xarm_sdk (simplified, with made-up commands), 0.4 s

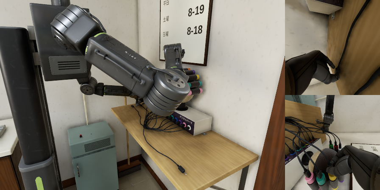R 561 -73 281, 68 0 -73, 0 100 -1, 3, tips 13 28 105, 13 50 105, 5 37 56, -8 35 50, -18 34 45. L 547 335 20, 2 68 -73, -100 3 0, 10, tips 13 -23 105, 13 -55 105, 5 -36 63, -8 -34 56, -18 -33 50. Base. Camera 43 -704 444, 43 86 -29, 89 -45 -2
right.set_servo_cartesian([560.7, -72.5, 280.8, -179.6, 42.9, -179.5])
right.set_gripper_position(29)
right.move_thumb(12.8, 28.5, 104.8)
right.move_index(13.1, 50.2, 105.3)
right.move_middle(5.0, 37.4, 55.6)
right.move_ring(-8.2, 35.2, 49.6)
right.move_little(-17.7, 34.1, 44.9)
left.set_servo_cartesian([546.7, 334.6, 19.6, 180.0, 42.9, -91.8])
left.set_gripper_position(101)
left.move_thumb(12.9, -23.3, 104.7)
left.move_index(13.2, -54.6, 104.8)
left.move_middle(5.1, -36.2, 62.6)
left.move_ring(-8.2, -34.1, 55.5)
left.move_little(-17.7, -32.6, 49.8)
base.move(0.0, 0.0, 0.0)

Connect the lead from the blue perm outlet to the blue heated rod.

right.set_servo_cartesian([569.3, -72.1, 281.9, -179.6, 42.9, -179.5])
right.set_gripper_position(0)
right.move_thumb(13.6, 34.4, 103.3)
right.move_index(13.4, 44.1, 104.4)
right.move_middle(4.9, 37.0, 55.1)
right.move_ring(-8.2, 35.2, 49.5)
right.move_little(-17.4, 34.1, 45.0)
left.set_servo_cartesian([546.2, 334.8, 13.7, 180.0, 42.9, -91.8])
left.move_thumb(12.8, -23.4, 104.7)
left.move_index(13.1, -54.4, 104.8)
left.move_middle(5.1, -36.3, 62.8)
left.move_ring(-8.2, -34.2, 55.6)
left.move_little(-17.5, -32.5, 49.8)
base.move(0.0, 0.1, 0.0)
